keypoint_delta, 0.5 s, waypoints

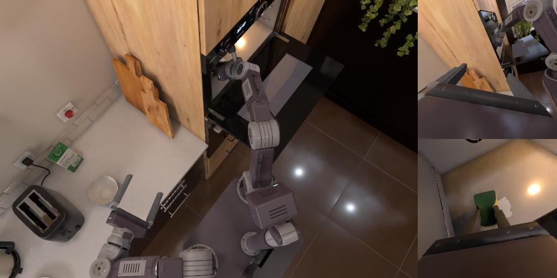R 23 1112 759, -41 72 57, 82 0 58, 36. L -217 959 201, 30 18 94, 70 62 -35, 110. Camera 1554, -1 93 36, 100 1 0

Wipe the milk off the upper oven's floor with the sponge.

R497533530505499505498499499 L500499499500501498500502500
